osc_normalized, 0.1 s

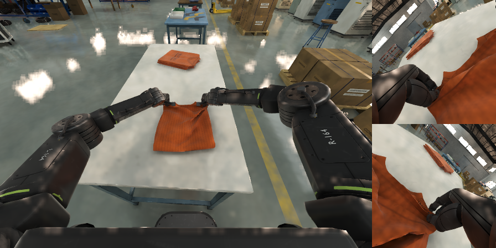R 701 -110 854, 17 1 -99, 98 10 17, 0, tips 17 39 102, 22 52 107, 3 49 106, -10 42 102, -23 44 92. L 699 113 854, 17 -2 -99, -98 10 -17, 0, tips 14 -42 101, 15 -52 106, 3 -46 105, -11 -43 103, -23 -44 92. Base. Head 0 50. Camera 133 0 1359, 64 0 -77, 0 -100 0

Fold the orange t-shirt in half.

[0.025, -0.003, 0.005, 0.000, 0.009, 0.000, 0.72, -0.005, -0.046, 0.017, 0.005, 0.024, 0.009, -0.001, 0.016, 0.007, 0.000, 0.008, -0.001, 0.000, 0.006, 0.000, 0.024, -0.001, 0.005, 0.000, 0.013, 0.001, 0.72, -0.006, 0.046, 0.013, 0.000, -0.024, 0.009, 0.001, -0.013, 0.004, 0.000, -0.010, 0.000, 0.000, -0.010, 0.000, 0.000, 0.000, 0.000, 0.000, 0.000]
